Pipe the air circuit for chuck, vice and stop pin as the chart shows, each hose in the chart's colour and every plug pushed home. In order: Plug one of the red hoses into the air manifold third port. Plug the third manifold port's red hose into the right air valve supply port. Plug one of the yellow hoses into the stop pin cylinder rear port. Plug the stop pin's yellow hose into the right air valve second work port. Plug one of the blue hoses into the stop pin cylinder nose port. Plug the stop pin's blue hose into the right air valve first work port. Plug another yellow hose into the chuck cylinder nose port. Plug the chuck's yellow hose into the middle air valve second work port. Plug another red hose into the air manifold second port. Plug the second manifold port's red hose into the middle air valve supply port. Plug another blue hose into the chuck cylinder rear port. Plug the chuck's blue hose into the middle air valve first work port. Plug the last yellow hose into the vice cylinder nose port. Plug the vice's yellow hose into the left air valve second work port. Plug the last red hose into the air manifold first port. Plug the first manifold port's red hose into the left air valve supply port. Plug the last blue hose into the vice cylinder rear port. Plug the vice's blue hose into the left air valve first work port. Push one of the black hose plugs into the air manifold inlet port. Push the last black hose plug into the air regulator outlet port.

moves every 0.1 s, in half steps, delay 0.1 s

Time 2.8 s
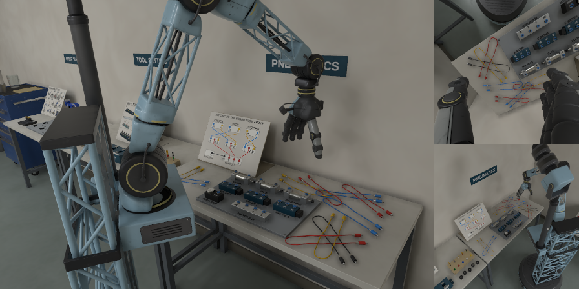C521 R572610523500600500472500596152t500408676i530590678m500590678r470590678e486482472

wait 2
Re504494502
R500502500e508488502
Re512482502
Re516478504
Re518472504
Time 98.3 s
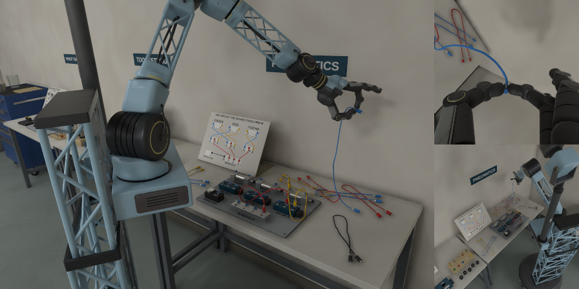C521 R624582547580559511557419514005t500484658i530595676m500512660r470594676e474473528

R490388514526498486500m500484491e454456454
R492390506524498486500t500512492m500482489e460460450
R494400502522498486500t500513491i500501500m500480487e468464450
R496410498522498486500t500512492m500482489r500499500e474468450
R502416488520500488500t500510493i500499500m500484490e480472452
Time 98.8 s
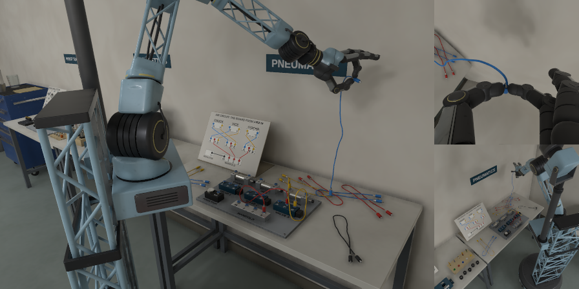C521 R622555550586545523547412497005t500484658i530594676m500512660r470595676e464463516

R506420484520500490500t500509494m500487492e486476452
R512434478516500492500t500508495m500488493r500499500e496480458
R518456470512502494500t500507496m500490495e506488468
R522482468508504496500t500507495i500501500m500489494r500501500
R522500468506504498500m500490495
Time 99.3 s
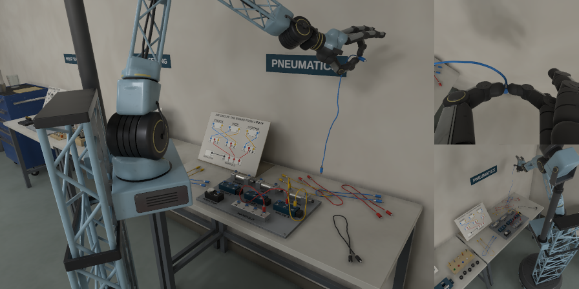C521 R625539545590535528540410484005t500484658i530593677m500512660r470593677e463458507

R520524468506502502500i500501500
R520544466508502506500
R518574470508502512500
R512600478510500516500
R504616486510498518500
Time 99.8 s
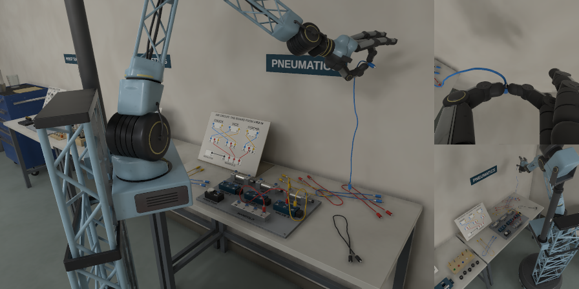C521 R629550537588538528544413478005t500484657i530594676m500512661r470594676e474460505

R498620488510496518500t500508495m500488493e566524504
R492618492512496520500t500510494i500501500m500485491e564526504
R488618498512496520500t500511493m500483490
R484616500512496522500t500512492m500481488
R478616504512496522500t500514491m500479486
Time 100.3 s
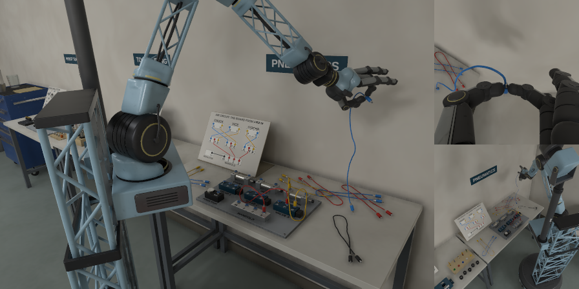C521 R628580536581548534557424471005t500484657i530595676m500512661r470594676e490467506

R470610514512494524500i500499500m500478485
R460606526512494524500t500516490m500476485e554530502
R452600536512494524500e546528506
R444596542512494524500t500514491m500478486e540526506
R438588548512492524500t500515490m500477485e538524500
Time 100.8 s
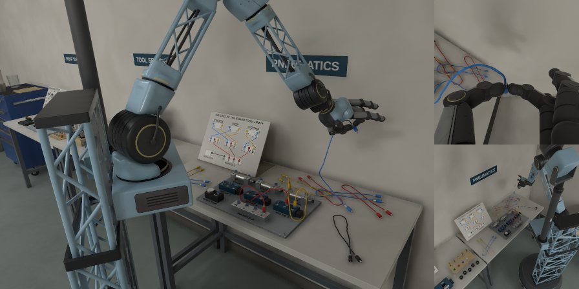C521 R619607542569559543572440466005t500484658i530594676m500512661r470594676e503474507

R434584546512492526500m500476484e538526498
R434580550512492526500e538526500
R434582552512492526500e540530502
R438584554512492528500e546536502
R440588550512494530500
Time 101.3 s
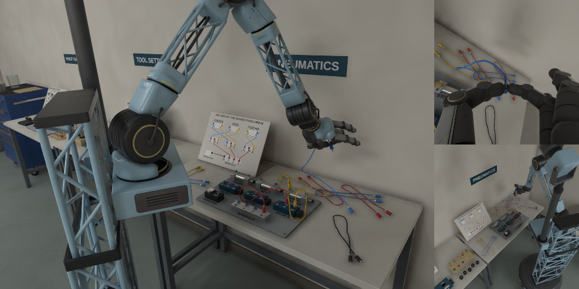C521 R602629555553567553585460465005t500484658i530594676m500512661r470594676e512482508

R446592542510494530500
R452600532510494530500
R464608520510496530500e580574490
R474612512510496530500e584584488
R486604508508496528500e578584482
